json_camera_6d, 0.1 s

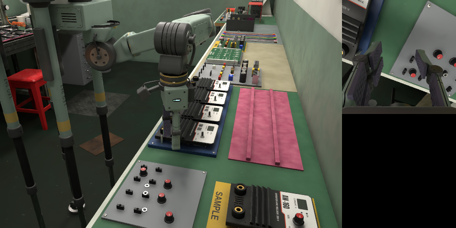R 7 56 721, 1 88 47, 16 46 -87, 52. Base. Camera 1264, 0 -89 -45
{"arm": {"position": [0.007, 0.056, 0.721], "rotation": [0.987, -0.080, 0.139, 0.160, 0.461, -0.873], "gripper": 0.052}, "base": [0.000, 0.000, 0.000]}

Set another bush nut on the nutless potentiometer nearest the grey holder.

{"arm": {"position": [-0.024, 0.072, 0.690], "rotation": [0.818, -0.265, 0.510, 0.575, 0.383, -0.723], "gripper": 0.052}, "base": [0.000, 0.000, 0.000]}
